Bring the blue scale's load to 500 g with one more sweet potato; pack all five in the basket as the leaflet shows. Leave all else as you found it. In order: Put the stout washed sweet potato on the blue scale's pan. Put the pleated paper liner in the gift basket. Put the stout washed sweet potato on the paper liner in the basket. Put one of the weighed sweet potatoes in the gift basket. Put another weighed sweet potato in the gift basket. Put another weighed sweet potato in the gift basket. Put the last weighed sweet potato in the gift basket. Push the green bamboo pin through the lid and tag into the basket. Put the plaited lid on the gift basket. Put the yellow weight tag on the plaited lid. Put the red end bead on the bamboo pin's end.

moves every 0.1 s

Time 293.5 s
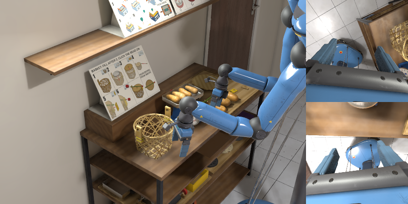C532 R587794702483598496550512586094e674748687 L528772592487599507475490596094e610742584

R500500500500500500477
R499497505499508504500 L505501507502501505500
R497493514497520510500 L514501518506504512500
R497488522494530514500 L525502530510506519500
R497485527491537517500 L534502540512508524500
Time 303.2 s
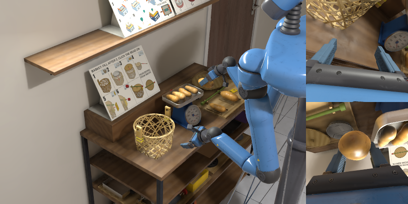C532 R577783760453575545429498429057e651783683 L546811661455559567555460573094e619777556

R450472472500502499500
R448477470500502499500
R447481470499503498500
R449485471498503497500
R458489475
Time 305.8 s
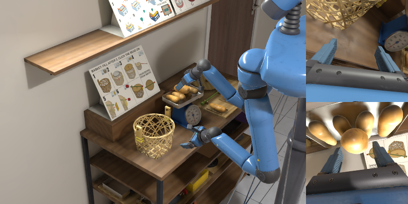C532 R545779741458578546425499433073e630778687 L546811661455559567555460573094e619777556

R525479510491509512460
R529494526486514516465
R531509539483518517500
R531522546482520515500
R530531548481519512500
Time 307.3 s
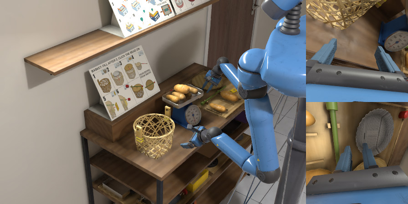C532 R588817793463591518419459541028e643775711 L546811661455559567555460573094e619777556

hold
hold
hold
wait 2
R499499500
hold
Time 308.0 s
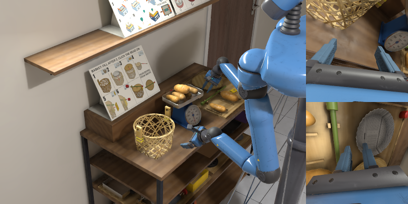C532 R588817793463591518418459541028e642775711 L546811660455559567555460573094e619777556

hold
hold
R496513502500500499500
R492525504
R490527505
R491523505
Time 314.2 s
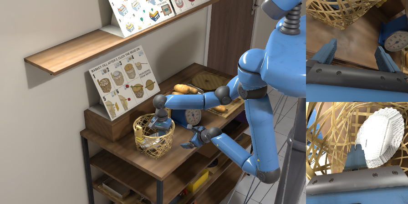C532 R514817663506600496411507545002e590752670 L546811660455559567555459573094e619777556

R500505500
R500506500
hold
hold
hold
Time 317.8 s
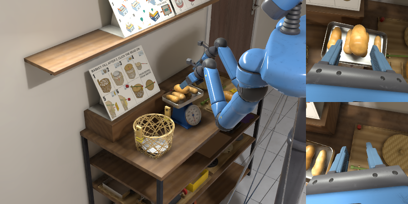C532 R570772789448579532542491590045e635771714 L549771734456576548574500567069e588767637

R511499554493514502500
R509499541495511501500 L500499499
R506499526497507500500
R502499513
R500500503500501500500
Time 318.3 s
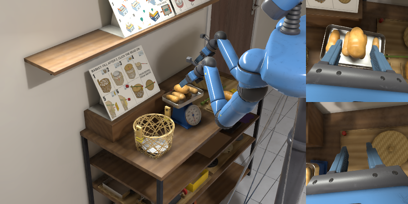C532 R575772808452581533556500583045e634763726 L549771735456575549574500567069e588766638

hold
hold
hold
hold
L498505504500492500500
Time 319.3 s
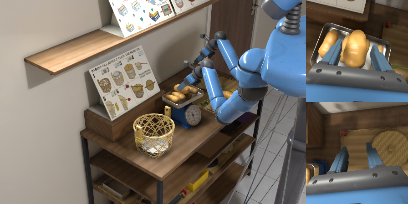C532 R575772808452581534557500582045e634763726 L544781741450576541564501577069e587763642

L493512505
L497505502501500500475
hold
L500500500
hold
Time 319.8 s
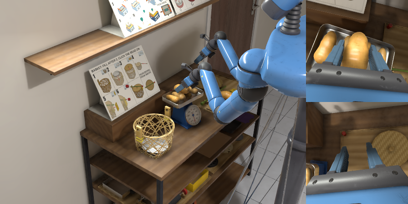C532 R575772808452581534557500582045e634763726 L542784742450575542564500577059e587763643

L500497499500500500490
L499484498500500500490
L496471494500500500490
L489469480500498500500
L482474465500495501500
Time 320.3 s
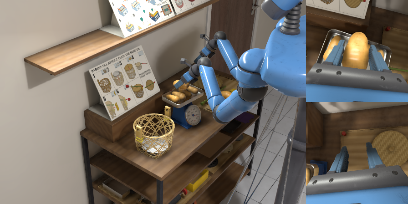C532 R575772809452581533557500582045e634763726 L540774738449576541563500578059e585763643

L474482453500494501500
L468489444500493501500
L466496440499492501500
L466500440499492501500
L467504440499492500500
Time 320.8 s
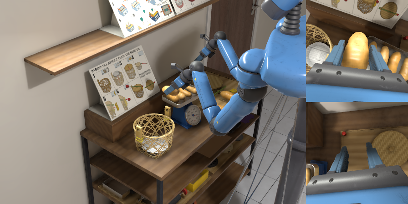C532 R575772808452581533557500582045e634763726 L524769712444575535554501584059e580771628

L468508440499492500500
L468515441500492500500
L469521443500492500500
L471526446500492501500
L474529450500492501500
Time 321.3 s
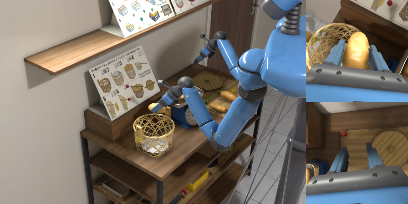C532 R575772808452581533557500582045e634763726 L503779678439575526540501592059e580779610

L480525460501494500500
L487517472501495500500
L494509486
hold
L500499500
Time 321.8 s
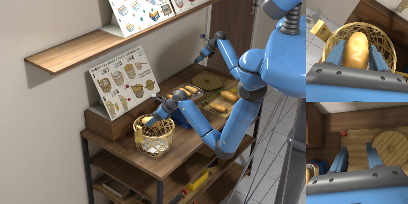C532 R575772808452581534557500582045e634763726 L497787665437575522533500594059e582781601

hold
hold
hold
L499515500498500496500
L497533500497500491500
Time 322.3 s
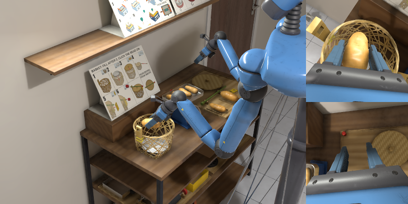C532 R575772808452581534557500582045e634763726 L496792665441578520533500594059e582781602

L496545500496500488500
L497551500496500486500
L499552499496500488500
L501547499497500492500
L502536499499500496500
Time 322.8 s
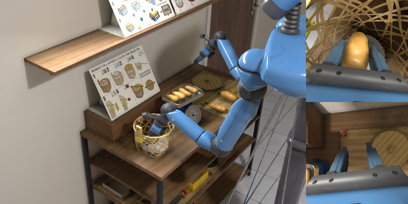C532 R575772808452581534557500582045e634763726 L495817665457589514533501595059e578780604

L502524499
L502514499
L501507500500500500511
L500502500
hold
hold
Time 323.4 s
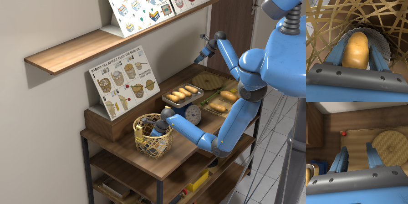C532 R575772808452581534557500582045e634763726 L495825665458590514533500595059e579780603

hold
hold
hold
hold
hold
hold
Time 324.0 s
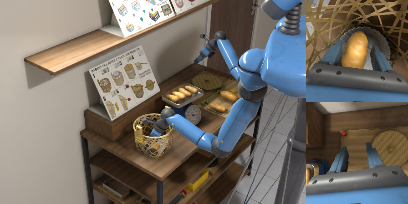C532 R575772808452581534557500582045e634763726 L495825665458590514533500595070e579780603

hold
hold
hold
hold
L500480500
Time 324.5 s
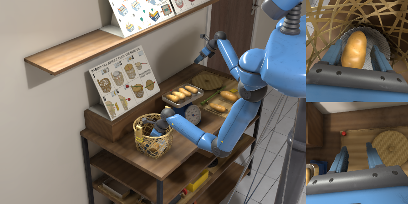C532 R575772808452581534557500582045e634763726 L495825665458590514533500595070e579780603

L500460500
L500447500
L501441502500501500473
L504442509502502501500
L509447519505503503500
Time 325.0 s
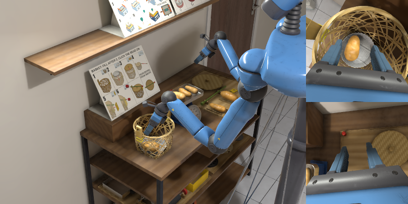C532 R575772808452581534557500582045e634763726 L496797667457589516534499594070e574778607

L516452533508506505500
L523457545509509507500
L530466551507511508500
L535474554505512508500
L539485555503513507500
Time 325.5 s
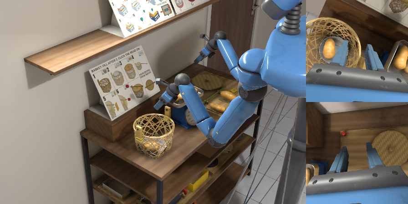C532 R575772808452581534557500582045e634763726 L511776690452580536550492586043e576776616

L540495555500514506500
L541503553499514505500
L540508550499513504500
L532509540499510503500
L523508528499507502500
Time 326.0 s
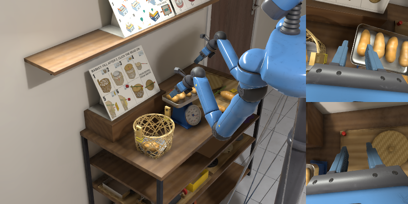C532 R575772808452581534557500582045e634763726 L533777718454576546570499572043e583773626

L512505514499504501500
hold
hold
hold
hold
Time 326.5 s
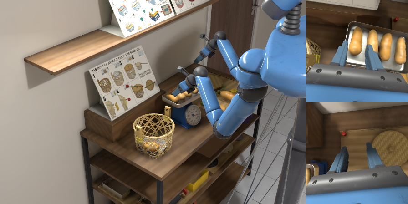C532 R575772808452581534557500582045e634763726 L536779721455576547572500569043e584773627

hold
L495509507501499500500
L490518513501497500500
L488519512
L490517509
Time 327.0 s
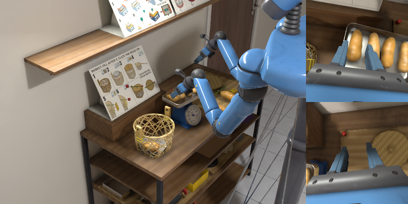C532 R575772808452581534557500582045e634763726 L534784725454576546570500571043e583772629

L491515508
L492514507
L494510505
L497505502500500501486
hold
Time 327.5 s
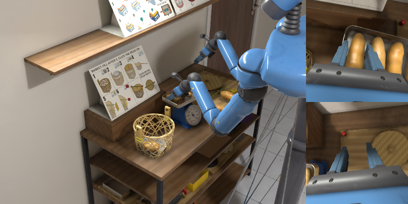C532 R575772808452581534557500582045e634763726 L529791729454576546570500571043e582771630

L501500500
L501500500
L500498500500500500490
L499485498500500500490
L497470493500499500500
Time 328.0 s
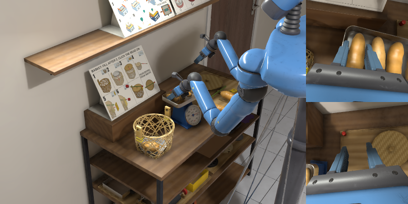C532 R575772808452581534557500582045e634763726 L529791729453575546570500571040e582771630

L490465479499496499500
L482467464498493499500
L475473450498490499500
L470481442497488499500
L469492438497487498500
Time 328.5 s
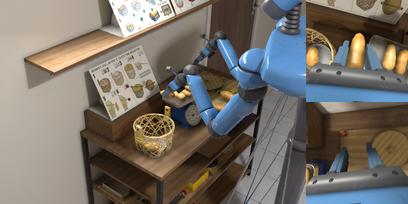C532 R575772808452581533557500582045e634763726 L518773708449577537560501580040e578772626

L471503438498486498500
L476519444499485499500
L482530453500485500500
L488530465501488500500
L493523477502491500500
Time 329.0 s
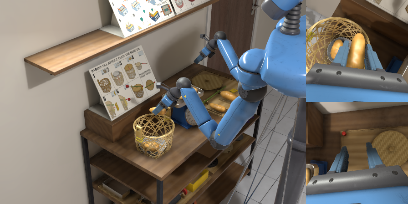C532 R575772808452581533557500582045e634763726 L506782682443579523539501592040e579778612

L496513489
L499504497
hold
hold
L499515500502500496500
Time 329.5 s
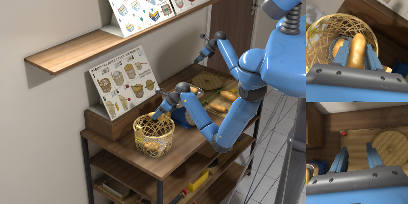C532 R575772808452581534557500582045e634763726 L504788678443579521534499594040e580779609

L497531501504500492500
L495544501506500489500
L496550502507500487500
L499551502506501488500
L501547501505501491500
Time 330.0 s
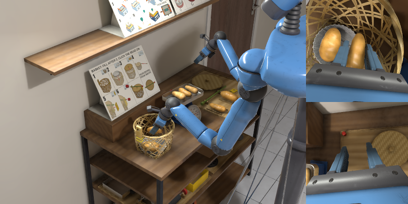C532 R575772808452581534557500582045e634763726 L502814679461587530532483593040e579780605

L502536500503501494500
L502524500
L501514500
L501507500500500500511
hold
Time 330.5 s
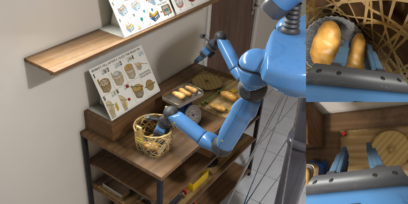C532 R575772808452581534557500582045e634763726 L502824679464588531532480593040e579780604

hold
hold
hold
hold
hold
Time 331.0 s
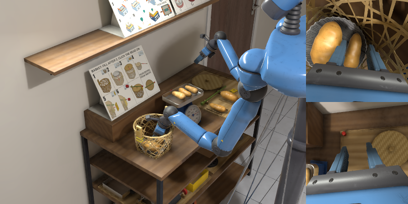C532 R575772808452581534557500582045e634763726 L503824679464588531532480593051e579780604

hold
hold
hold
hold
L500481500
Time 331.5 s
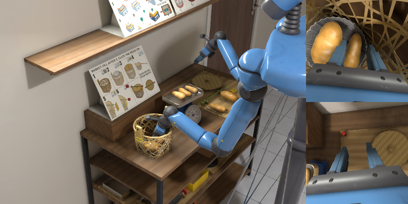C532 R575772808452581534557500582045e634763726 L503823679464588531532480593051e579780604

L500460500
L500447500
L500442501500501500495
L501441509502502503500
L503446519503504506500
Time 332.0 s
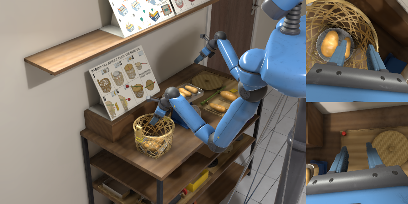C532 R575772808452581534557500582045e634763726 L503793682462586534535479591046e575778609

L510455533502508510500
L518464545502510512500
L529474551501511513500
L537484552499512512500
L543493550498512511500
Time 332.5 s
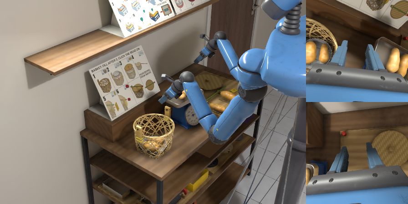C532 R575772808452581534557500582045e634763726 L518778707452576544556488582046e578775620

L547498548499511509500
L548501545498510507500
L546503541498509506500
L538503533498507505500
L527502523499505504500
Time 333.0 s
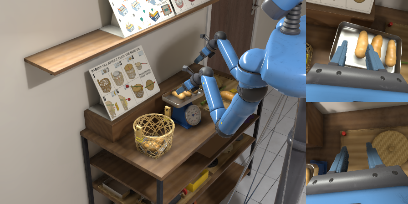C532 R575772808452581534557500582045e634763726 L541779727450571549569499572046e587772629

L514501511
L503500502500501500500
hold
hold
L500500500
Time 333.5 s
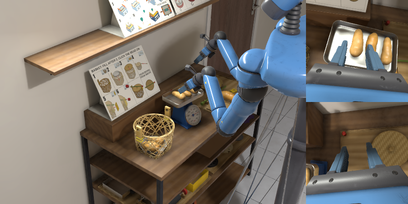C532 R575772808452581534557500582045e634763726 L545779730450571550571500570046e589772630

hold
L497505503
L492515508500501500500
L489520511
L489518511
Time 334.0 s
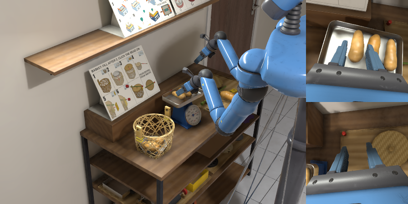C532 R575772808452581534557500582045e634763726 L542786734451571550572500570046e588771631

L490516509
L491515508
L493512507
L496507504
L498503502500500500482
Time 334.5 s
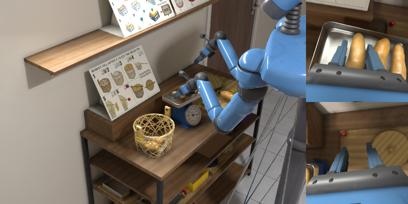C532 R575772808452581534557500582045e634763726 L538792738451571551572500570046e586770633

L500501500
hold
hold
hold
hold
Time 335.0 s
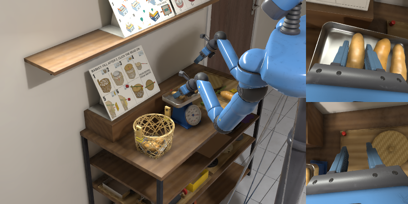C532 R575772808452581534557500582045e634763726 L538792738451571550571500570040e586770633

L499491499500500500490
L498476497
L493467488500498500500
L484467473499495499500
L475472459498493499500
